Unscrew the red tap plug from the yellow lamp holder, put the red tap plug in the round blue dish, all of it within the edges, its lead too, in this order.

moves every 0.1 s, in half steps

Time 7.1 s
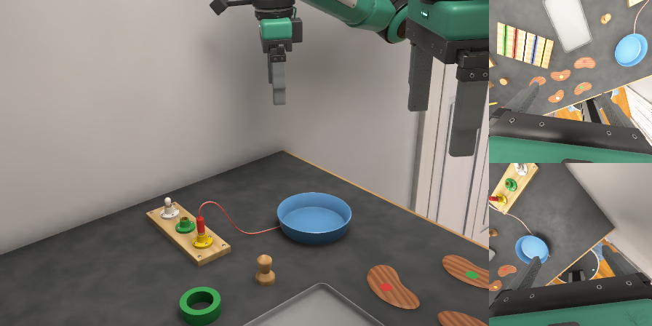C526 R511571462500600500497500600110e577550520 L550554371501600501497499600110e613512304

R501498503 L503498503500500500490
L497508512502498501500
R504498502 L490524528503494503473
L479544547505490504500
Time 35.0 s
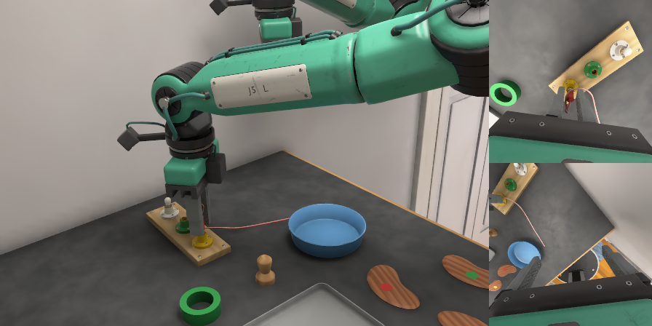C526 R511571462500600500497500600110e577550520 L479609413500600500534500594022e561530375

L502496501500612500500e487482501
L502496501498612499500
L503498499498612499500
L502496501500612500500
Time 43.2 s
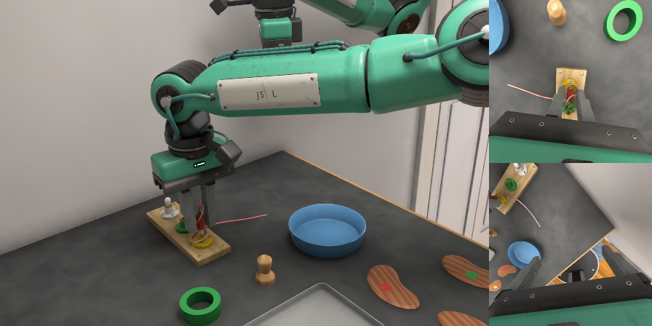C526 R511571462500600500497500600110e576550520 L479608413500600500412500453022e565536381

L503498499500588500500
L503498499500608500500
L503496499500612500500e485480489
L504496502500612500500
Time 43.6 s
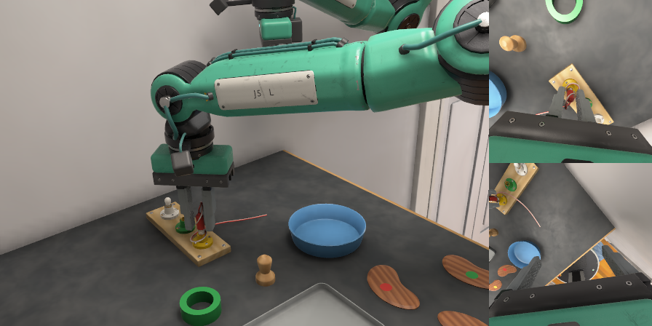C526 R511571462500600500497500600110e577550520 L479608413500600500404500528022e564534379

L502496501500612500500
L504498500500612500500
L503498499500612500500
L502498501501612498500
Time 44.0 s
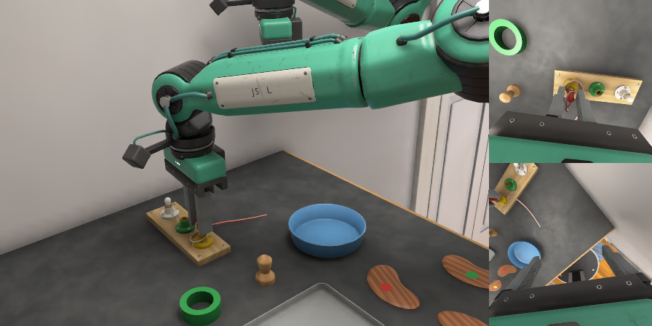C526 R511571462500600500497500600110e577550520 L479608413500600500455500589022e563532376

L502496501499612497500e485476500
L502496501500612500500
L503496499500612500500
L503498499500612500500
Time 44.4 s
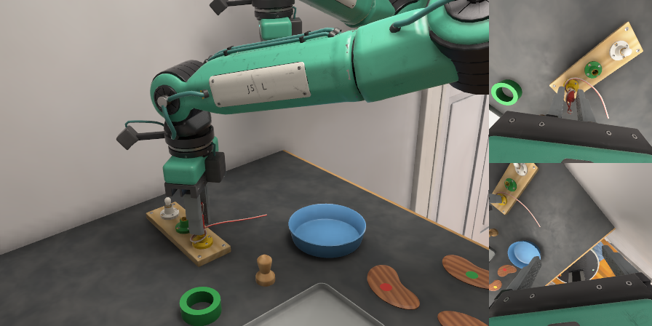C526 R511571462500600500497500600110e577550520 L479608413500600500534500594022e561529374

L504498502500612500500
L504498502500612500500
L502496501498612499500
L502496501498612499500e486480502
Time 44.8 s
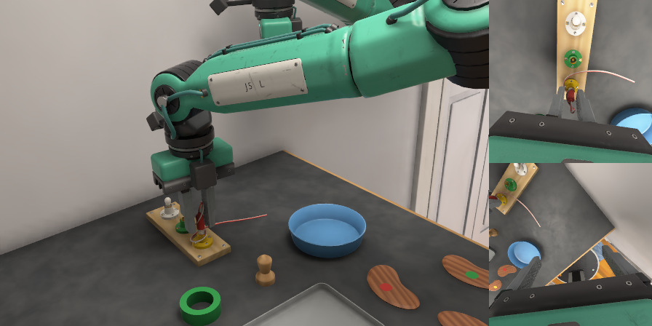C526 R511571462500600500497500600110e577550520 L479608413500600500592500540022e560527373

L502496501500606500500
L503498499500568500500
L503498499500526500500
hold
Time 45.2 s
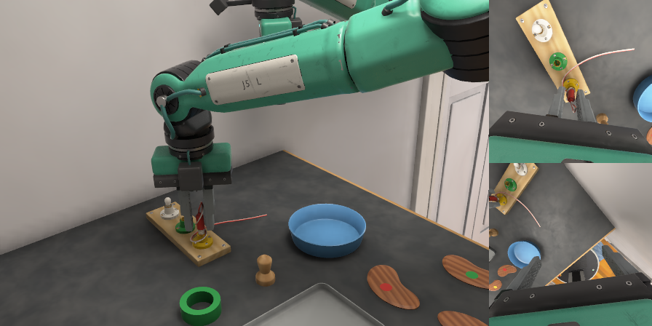C526 R511571462500600500497500600110e577550520 L479608413500600500600500500022e558525372

L504496502500500500487
hold
hold
hold
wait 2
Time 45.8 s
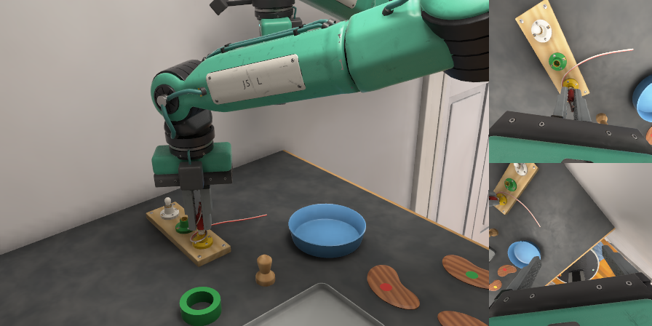C526 R511571462500600500497500600110e577550520 L479608413500600500600500500012e558525372

L502498501500454500500
L502498501500408500500
L502498501500388500500
L502498501499388502500
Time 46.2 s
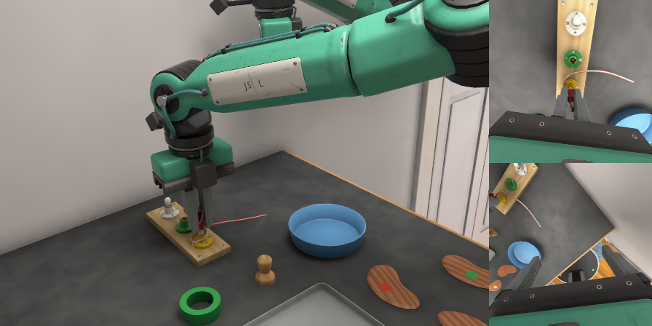C526 R511571462500600500497500600110e577550520 L479608413500600500581500559012e559527373

L502498501499388502500e503506512
L502498501501388503500
L502498501502388501500
L502498501502388501500
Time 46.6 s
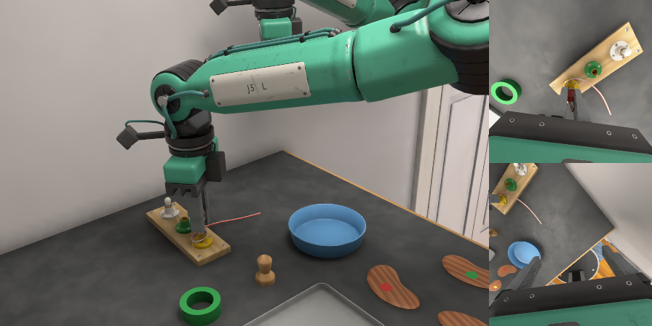C526 R511571462500600500497500600110e577550520 L479608413500600500513500599012e561529374

L502498501499388502500
L502498501499388502500e502504516
L502498501500388500500
L502498501502386501500
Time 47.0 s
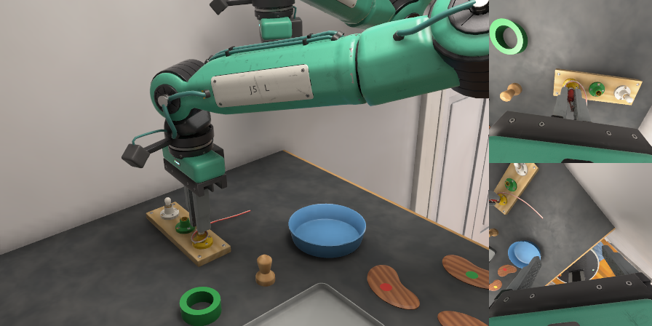C526 R511571462500600500497500600110e577550520 L479608413501600500437501577012e562531376

L502498501501388503500
L502498501499388502500
L502498501499388502500
L502498501499388502500e502506516
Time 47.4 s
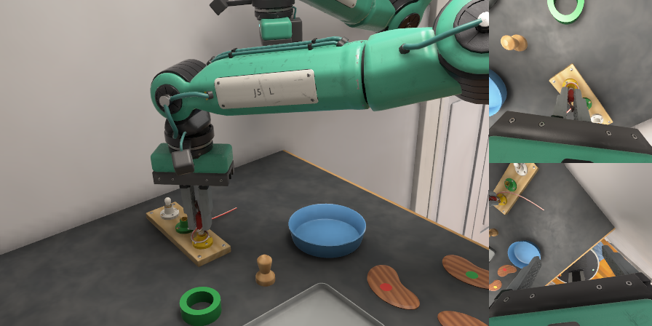C526 R511571462500600500497500600110e577550520 L479608413500600500400500507011e564534379

L502498501499388502500
L502498501502394501500
L502494501502432501500
L502492501
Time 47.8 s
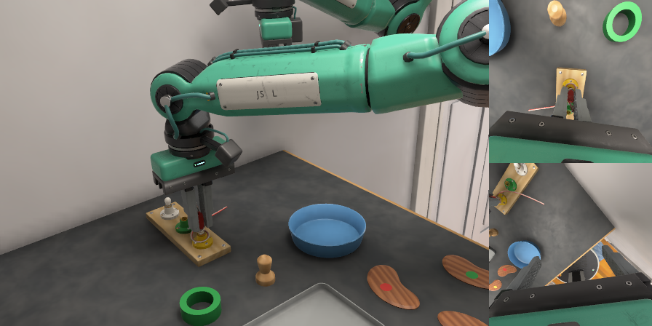C526 R511571462500600500497500600110e577550520 L479608413501600500414501449012e565536381

hold
hold
hold
hold
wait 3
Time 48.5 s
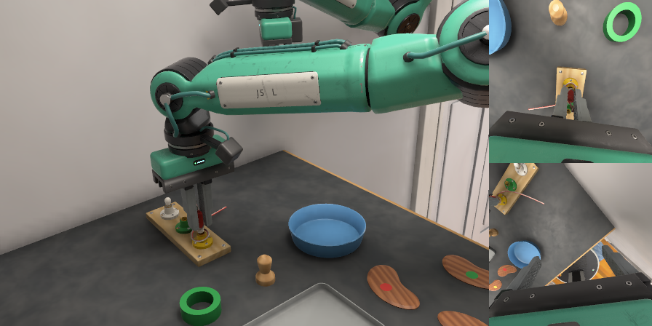C526 R511571462500600500497500600110e577550520 L479607413500600500414500449012e566536381

L505496498
hold
hold
L502498501
hold
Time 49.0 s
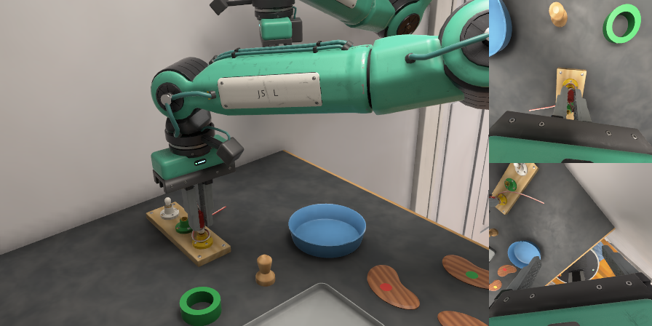C526 R511571462500600500497500600110e577550520 L480607413500600500414500449012e566537381

L502490501499502502500
L504480502499508502500
L504464500500514500500
L504448500500522500500
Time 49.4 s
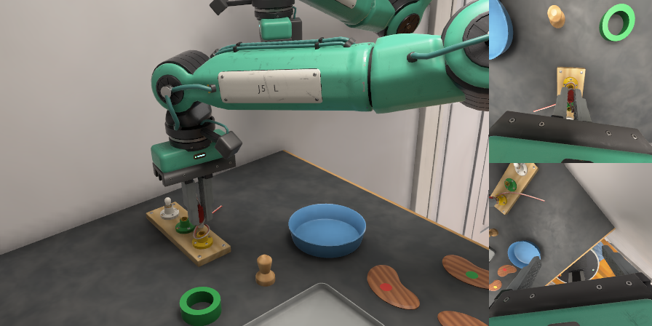C526 R511571462500600500497500600110e577550520 L480604413500600500411500454012e566537379

L504428500500530500500
L506412501498538499500e484474471
L515396500498546499500
L526386501501552498500
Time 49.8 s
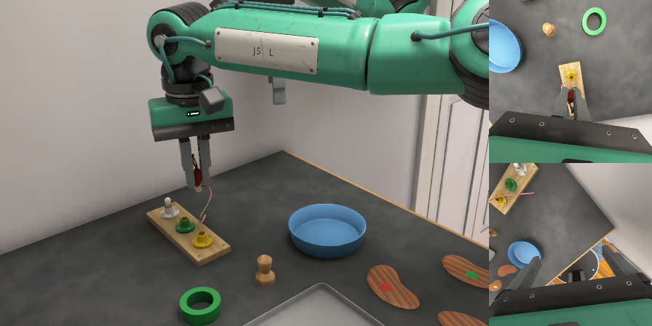C526 R511571462500600500497500600110e577550520 L481586413499600499402499479012e565533372

L539386500501556498500
L555394500501558498500
L572408500499558497500e507484446
L588422500500558500500e507470424
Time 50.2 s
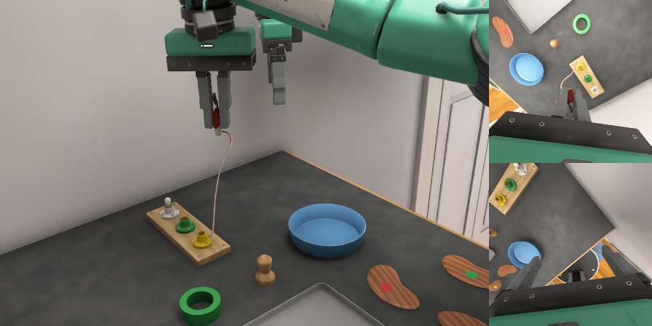C526 R511571462500600500497500600110e577550520 L491565413499600500402499520012e566530361

L602438497500558500500e506450404
L615454497499558497500e507432396
L617468498500554496500e506424404
L612480500500548496500e512438424
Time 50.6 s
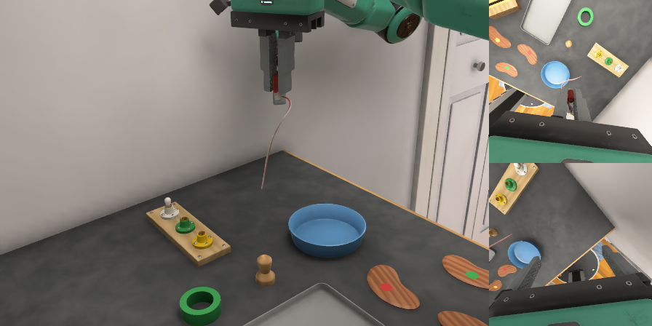C526 R511571462500600500497500600110e577550520 L514554413499600499418499558012e568518340

L598488500502542496500e518470449
L582492502501536498500e520492470
L563496502499528497500e515500481
L545498503499518497500e509500489
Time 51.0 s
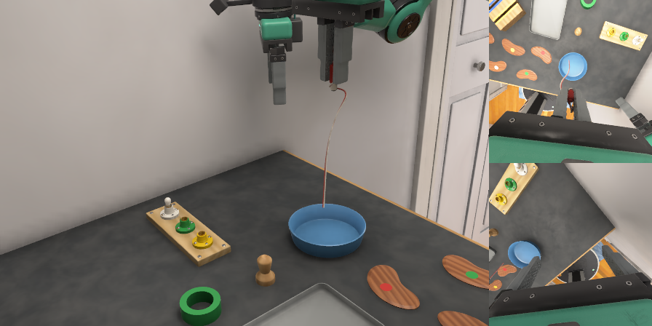C526 R511571462500600500497500600110e577550520 L531553413499600500436500577012e573514332

L528500501501510498500
hold
L505498502500502500500
hold
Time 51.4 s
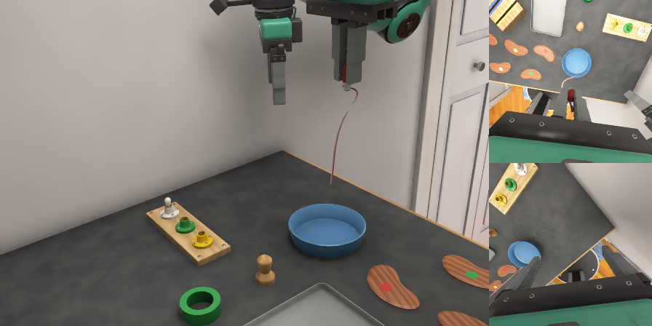C526 R511571462500600500497500600110e577550520 L534553413500600500440500580012e574514331

hold
hold
hold
L500498504
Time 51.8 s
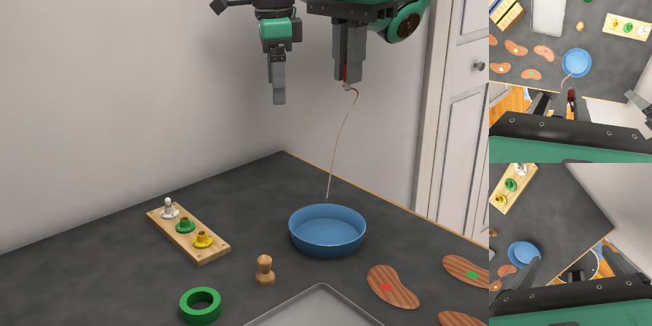C526 R511571462500600500497500600110e577550520 L534553413500600500440500580012e574514331

hold
hold
hold
hold
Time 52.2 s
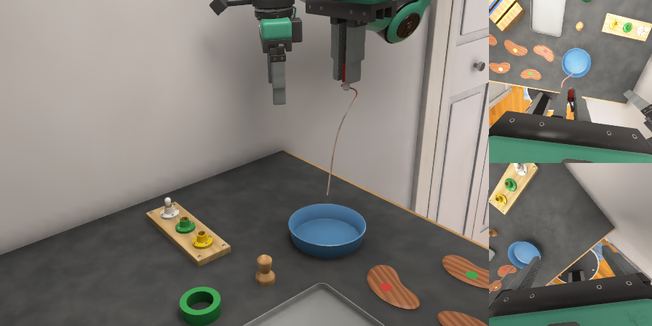C526 R511571462500600500497500600110e577550520 L534553413500600500440500580012e573514331

hold
hold
L500506511
L497516521
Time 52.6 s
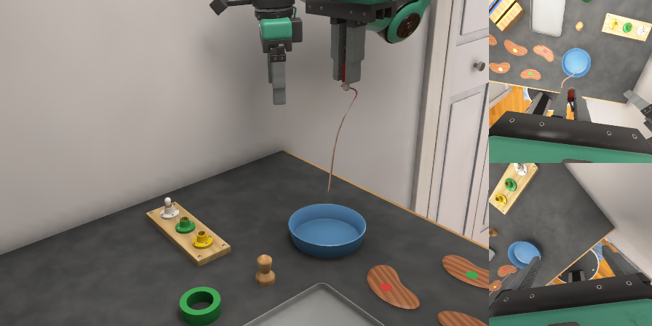C526 R511571462500600500497500600110e577550520 L534553414500600500440500580012e573514332

L496524529
L494530532
L496534533
L495538531
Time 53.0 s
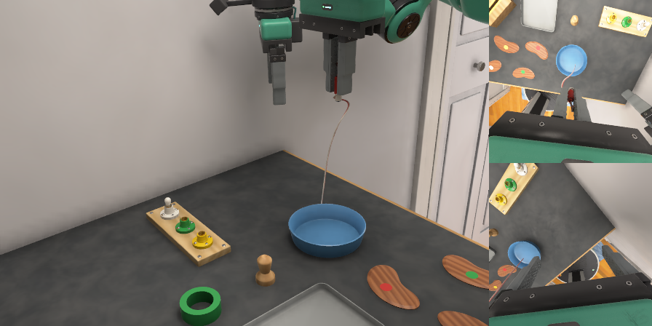C526 R511571462500600500497500600110e577550520 L532560420501600500440501580012e571518337

L497540527
L497542521
L500542515
L499542508
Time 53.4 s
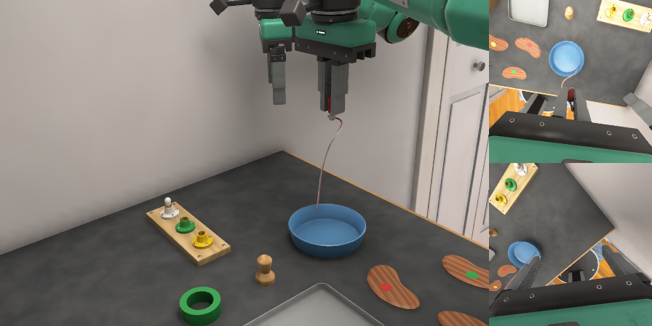C526 R511571462500600500497500600110e577550520 L531569424500600500440500580012e571522341

L498542499
L497540492
L498538486
L498538486e508504492
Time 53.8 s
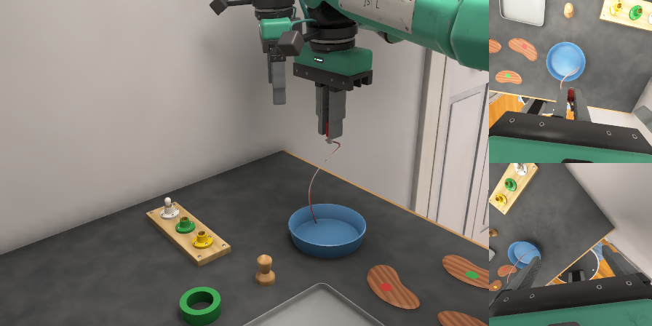C526 R511571462500600500497500600110e577550520 L530578423500600500440500580012e573525341

L499538488
L500538491
L503540493
L505540494
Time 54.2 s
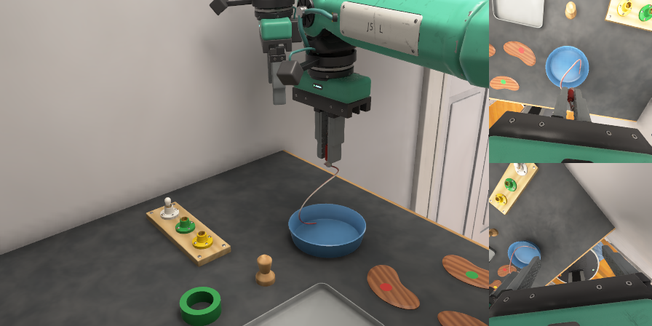C526 R511571462500600500497500600110e577550520 L530586421500600500440500580012e575527340

L507540494
L509538495499500502500
L510538498497500507500
L512538499492500512500
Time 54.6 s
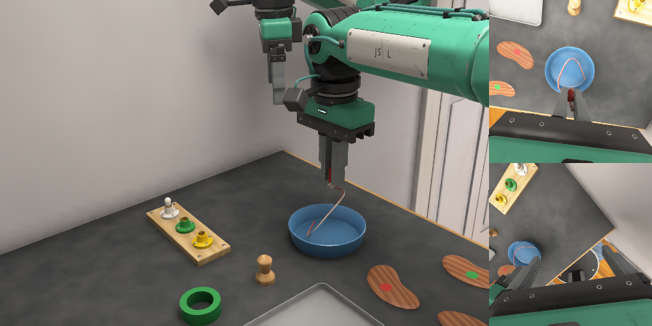C526 R511571462500600500497500600110e577550520 L531595419499600499440500580012e578530340

L511540500488500517500
L511540500484500521500
L505538498483500523500e502514516
L503536497483500523500e499512517
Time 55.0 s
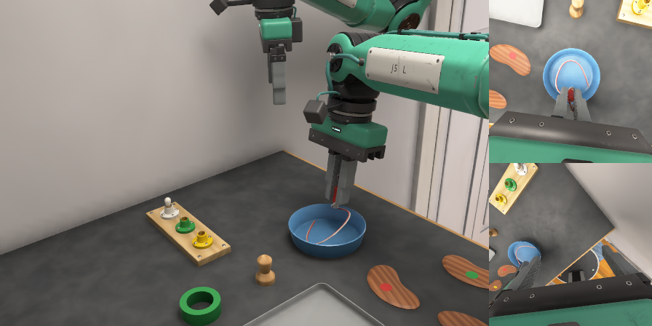C526 R511571462500600500497500600110e577550520 L533604419485598489440500580011e580534342

L497530497483500523500
L494524495483500523500
L491518491483500523500
L489518491485500524500
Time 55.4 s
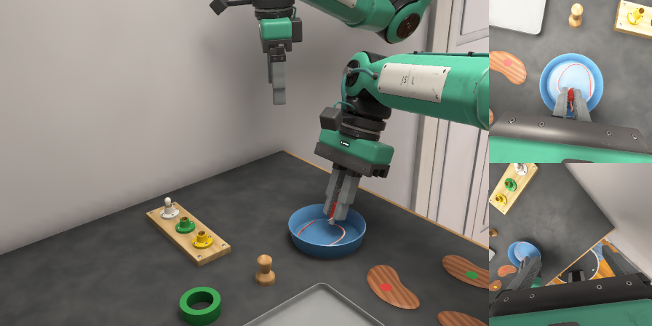C526 R511571462500600500497500600110e576550520 L531610418469592477440500580011e580536346

L484514491485500524500
L483512488484500521500
L483508490488500517500
L483508490492500512500
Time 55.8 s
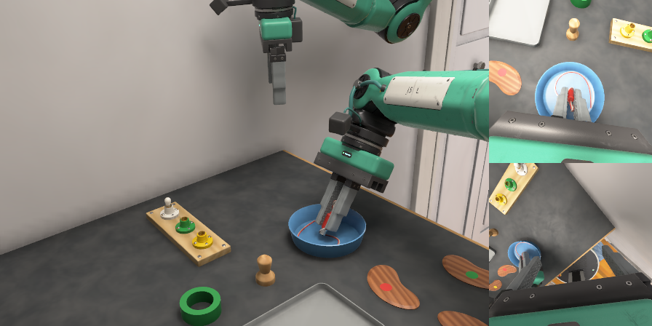C526 R511571462500600500497500600110e576550520 L528613415456584467440500580012e580539349

L488502492495500506500
hold
hold
hold
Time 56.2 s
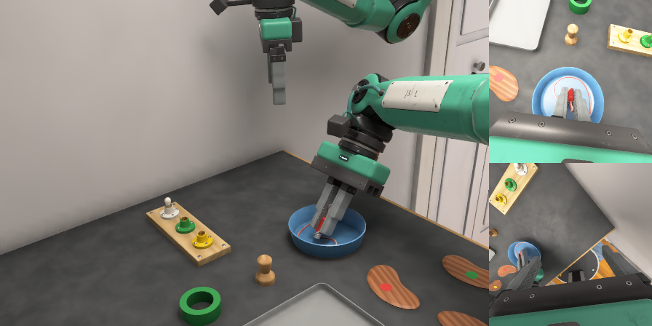C526 R511571462500600500497500600110e576550520 L526613414454582466440500580011e580539350

L502498501500500500517
hold
hold
hold
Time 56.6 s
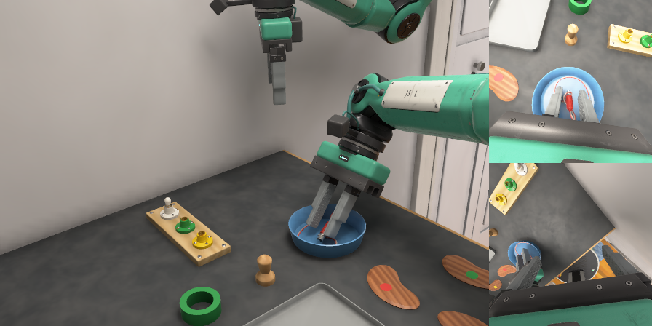C526 R511571462500600500497500600110e576550520 L526613414454582466440500580028e580539350

L504490502501500498500
L504474502503500497500e491486491
L504450502509500491500
L505430502513500482500
